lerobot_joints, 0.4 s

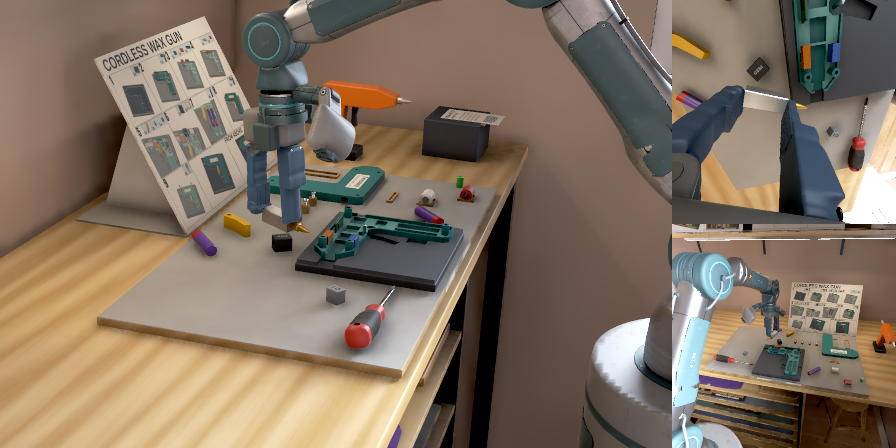R joints 10 35 82 2 69 -74, 613 -97 89, -11 5 -99, -88 45 12, 48. Torso joints 116. Base. Camera 201 1349 628, 22 -91 -35, -97 -25 5
{"j1.pos": 10.1, "j2.pos": 34.8, "j3.pos": 82.2, "j4.pos": 1.7, "j5.pos": 69.5, "j6.pos": -73.8, "grip.pos": 54, "t1.pos": 116.5, "forward.pos": 0.0, "left.pos": 0.0, "turn_left.pos": 0.0}

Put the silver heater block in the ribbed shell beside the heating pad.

{"j1.pos": 15.0, "j2.pos": 28.3, "j3.pos": 93.6, "j4.pos": 9.2, "j5.pos": 62.4, "j6.pos": -38.5, "grip.pos": 43, "t1.pos": 116.4, "forward.pos": 0.0, "left.pos": 0.1, "turn_left.pos": 0.0}
